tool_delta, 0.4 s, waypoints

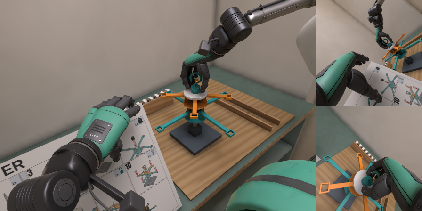R 88 335 567, 1 100 0, -72 1 69, 37, tips 15 21 124, 21 73 126, 4 73 126, -12 73 122, -28 75 109. L -99 298 334, 1 74 67, -38 62 -68, 96, tips 15 12 123, 21 -106 124, 4 -106 125, -13 -107 122, -28 -104 102. Base. Camera 565, -5 57 82, 100 9 0

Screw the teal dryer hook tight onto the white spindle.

R501499499499501403501t500500500i500500500m500500500r500501500l500500500 L500500500500500500500 B500500500
